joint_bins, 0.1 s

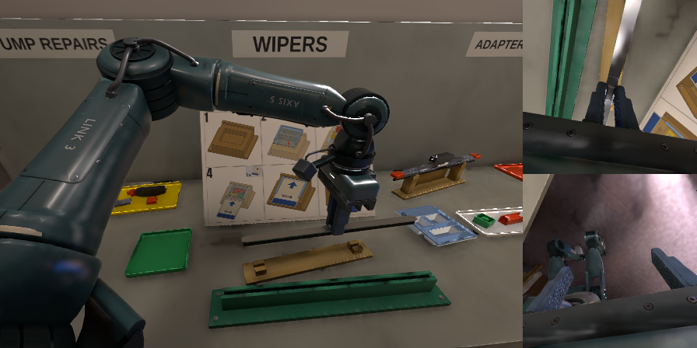R joints 10 132 22 115 -38 97 -147, 285 -303 260, 0 0 -100, 0 -100 0, 110. L joints 121 28 -114 97 -63 81 -167, 456 112 94, -1 1 -100, 73 68 0, 14. Torso joints 249. Base. Head 33 29. Camera 106 50 384, 73 48 -49, 54 -84 0

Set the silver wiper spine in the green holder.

128 128 128 128 128 128 128 255 127 122 131 121 130 131 124 16 128 128 128 128 128 128
